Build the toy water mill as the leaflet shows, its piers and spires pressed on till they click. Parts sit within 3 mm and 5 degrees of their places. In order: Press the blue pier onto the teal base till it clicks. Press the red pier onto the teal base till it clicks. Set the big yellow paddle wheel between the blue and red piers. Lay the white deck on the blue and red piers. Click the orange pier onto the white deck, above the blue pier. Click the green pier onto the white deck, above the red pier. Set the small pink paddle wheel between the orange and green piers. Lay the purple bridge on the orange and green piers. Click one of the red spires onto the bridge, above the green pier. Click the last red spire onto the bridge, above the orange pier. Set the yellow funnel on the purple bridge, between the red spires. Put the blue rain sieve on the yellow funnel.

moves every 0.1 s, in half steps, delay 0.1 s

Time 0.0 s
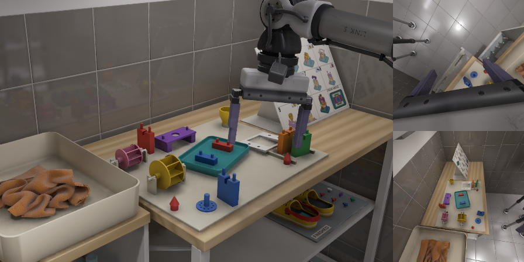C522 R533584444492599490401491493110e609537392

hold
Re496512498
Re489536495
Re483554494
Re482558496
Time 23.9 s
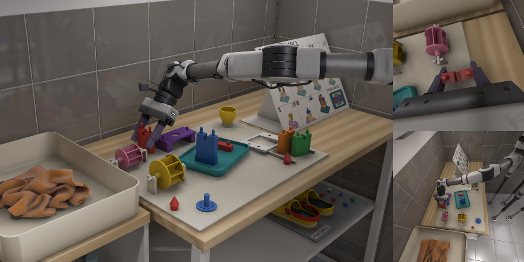C522 R464634558454576453429500571055e553564522

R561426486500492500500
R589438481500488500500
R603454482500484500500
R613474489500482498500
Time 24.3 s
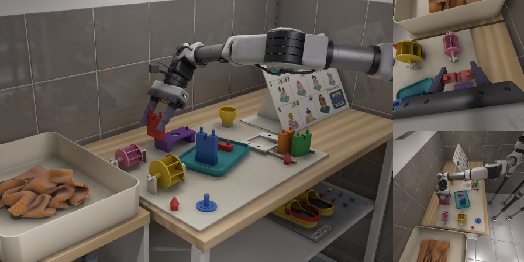C522 R477620555456575451426499567056e554552510

R616486499500480498500
R619496504500482498500
R617498505500482498500
R607504502500484498500e507482485
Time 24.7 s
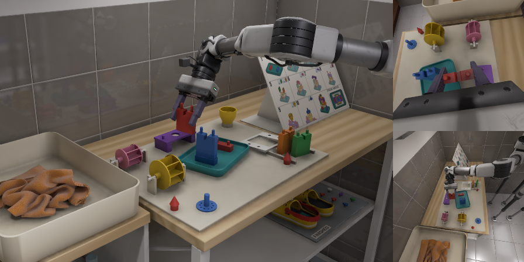C522 R500618554462576447418499558055e556547503

R591508501500486498500e508472495
R560516498e504480504
R532522499
R510520499
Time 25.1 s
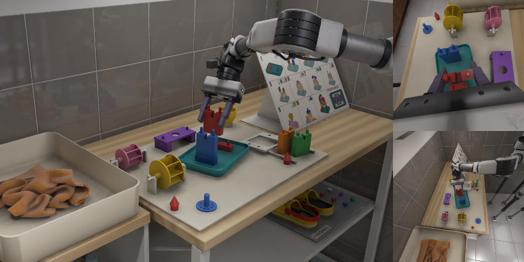C522 R515619553466576444414500551055e556544503

R502510502500498500500
hold
hold
hold
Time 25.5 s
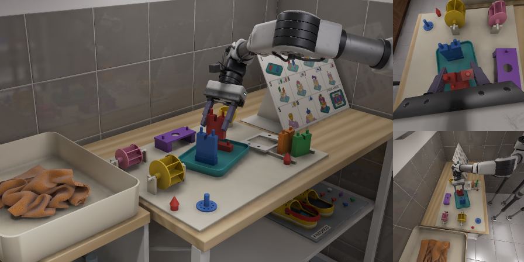C522 R516621553467576444414500551055e556545503

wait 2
R517504508502500498500
R530510515506500497500
R530514517
R519514510
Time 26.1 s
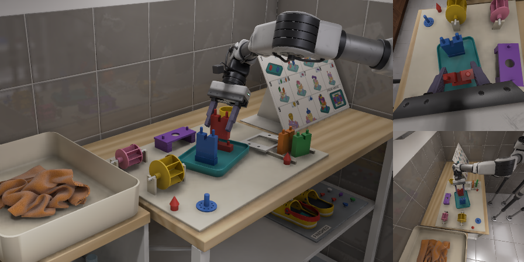C522 R520623555468578446414500551055e556546503

R509512505
R502510502
R500510502
R500512500
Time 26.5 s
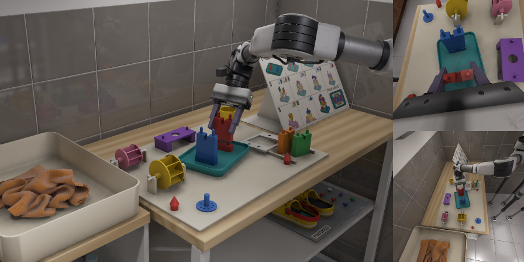C522 R522625556468578446414500551055e556547504

R500508500
hold
hold
R500504500
R500510500
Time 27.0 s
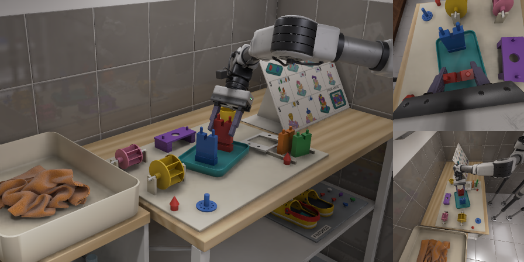C522 R522626556468578446414500551055e555548504

R500514500
R500514500
R500518500
R500524500
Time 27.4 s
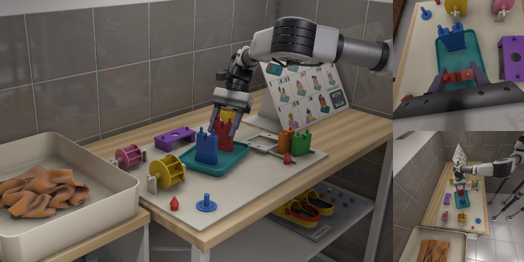C522 R522627556468577446414499550055e555548505

R500530500
R500534500502500498500
R500534500
hold
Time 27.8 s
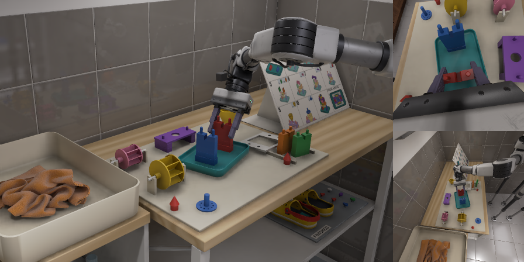C522 R521628556467577446414499550055e555549505

hold
R500524500
R502516500
R502508500
R502502500
R502498500
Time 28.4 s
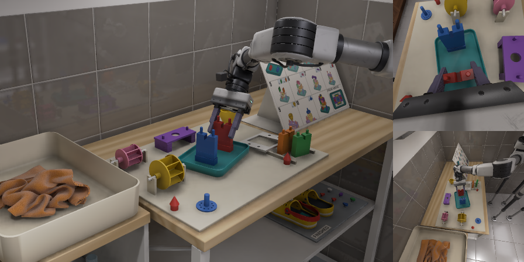C522 R521628556467577446414499550055e555548505

hold
hold
R502498500502500498511
hold
hold
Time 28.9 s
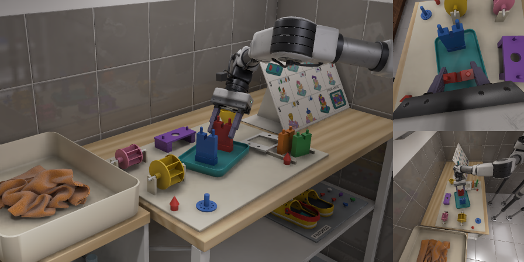C522 R521628556467578446414499551055e555548504

hold
R500498500
hold
hold
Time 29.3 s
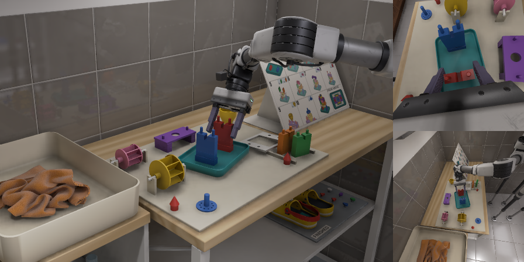C522 R522627556468578446414499550066e555548504

hold
R505474510
R510450519500504500500
R508434519498516500500
R503440508498528500500
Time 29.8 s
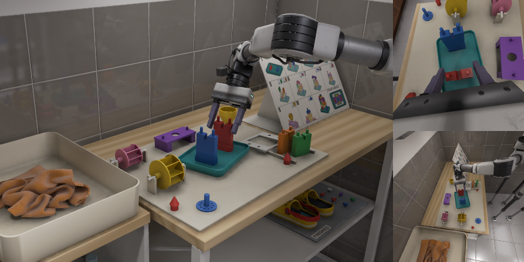C522 R523621558467578447415499552066e556543505

R493454495500536500500
R489472487500540500500
R486484483500542500500
R486486481498542500500
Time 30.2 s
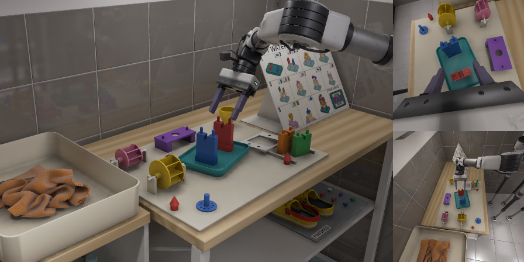C522 R522613558456578455428500569066e559538499

R486488475498542500500e519504430
R485490471500542500500e522516421
R483496466500540500500e528520413
R478496460500540500500e533526410
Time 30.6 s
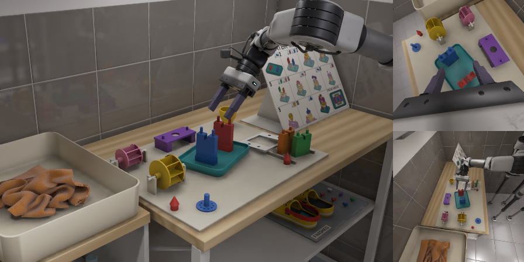C522 R518610553444578471454500589066e564537482

R477496452500542500500e543526405
R474496444500542502500e557510402
R471500434500542502500e567500407
R469502429500540500500e574500410
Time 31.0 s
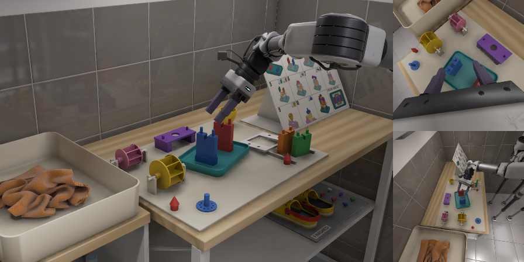C522 R513610543437577488481500598066e574540463

R468504423500540500500e580504414
R466504421500542500500e581502424
R466506423500542500500
R467506429500542500500
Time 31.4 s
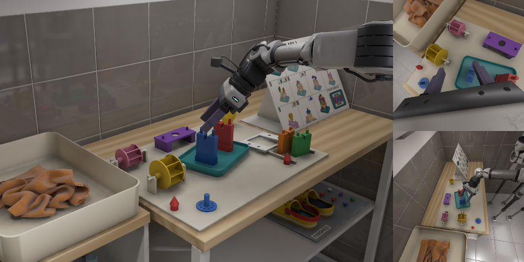C522 R506610528437577506510501600066e589541447

R469506435502542500500
R470504441502542500500
R471502447500542502500
R471502453500542502500
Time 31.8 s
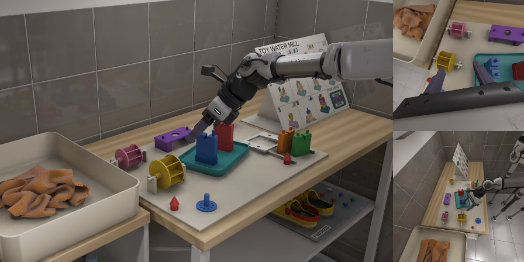C522 R500611515441577524537500593066e599542440

R472504459500542502500
R472508463500542502500
R473518470500538500500
R474526478500532500500
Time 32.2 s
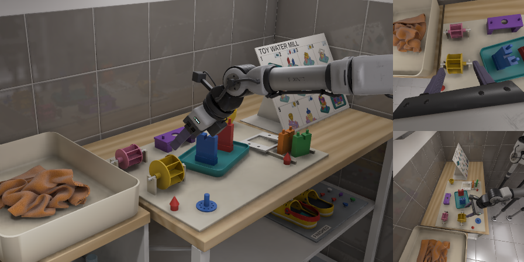C522 R494612507449576540561500579066e600552437

R479532494500520500500
R488532503
R494522505
hold
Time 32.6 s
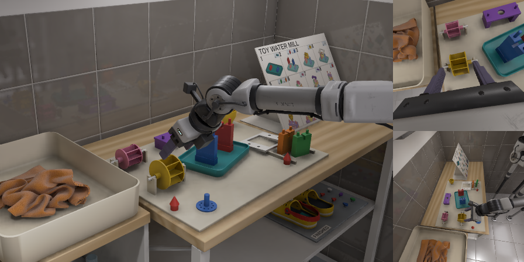C522 R490619506454576545570500571066e597560438

hold
hold
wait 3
R496516504500500502500
R493532509
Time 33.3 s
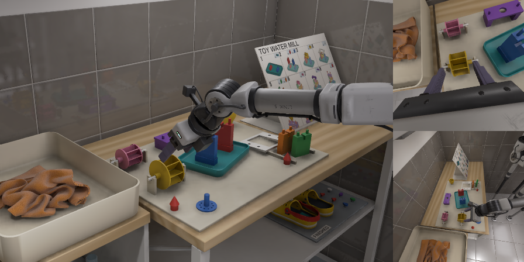C522 R490619506454576545570500571066e597560438

R491544511
R489544509
R489538507
R491532507
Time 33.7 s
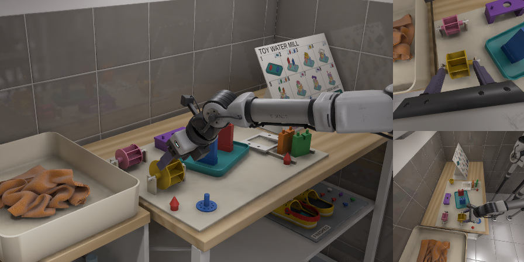C522 R488627508453576545570501571066e594565439

R495522507
R496514504
hold
hold
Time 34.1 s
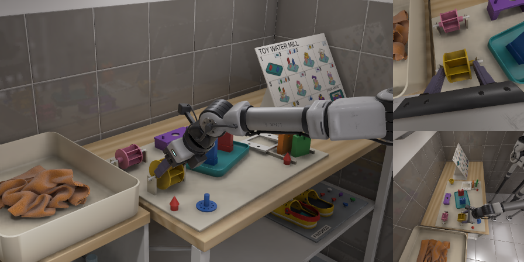C522 R487632509453576545570500571066e593567440

hold
R500500500500500500493
hold
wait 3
R500500500500500500493
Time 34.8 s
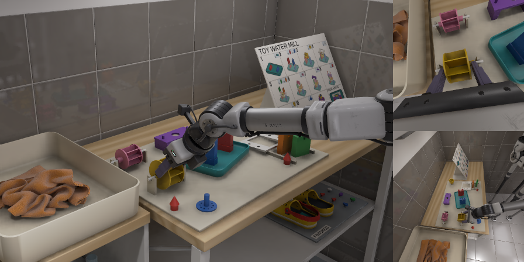C522 R487632509453576545570500571059e593567440

hold
R500500500500500500493
hold
hold
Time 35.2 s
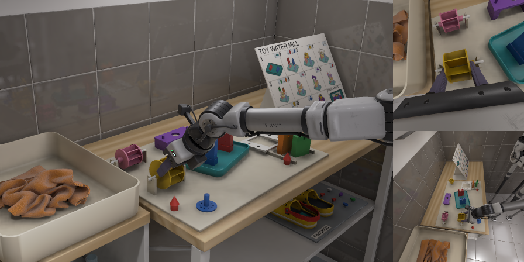C522 R487632509453576545570501571049e593567440

hold
R500500500500500500493
R500500500500500500504
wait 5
R502474500
R505446506500498500500
R520422520500494500500
R538418540500490500500
